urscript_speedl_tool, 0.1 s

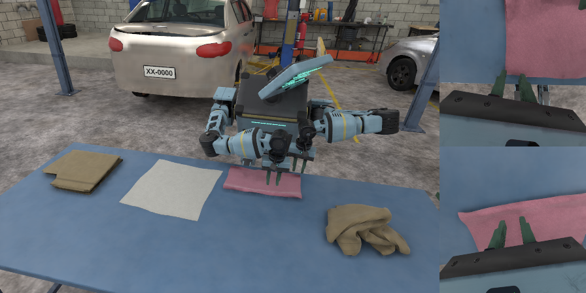R 243 715 910, -1 100 1, -99 -1 11, 29. L 379 713 1005, 0 100 1, -92 0 40, 27. Base. Camera 1588, 1 51 86, 100 -2 0

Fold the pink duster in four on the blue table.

speedl(in_tool([0.022, -0.125, 0.028, -0.01, -0.02, 0.15]), a=5) # right
rq_move(188) # right
speedl(in_tool([0.002, 0.001, 0.025, 0.00, 0.00, -0.29]), a=5) # left
rq_move(192) # left
set_base([0.000, 0.000, 0.00])
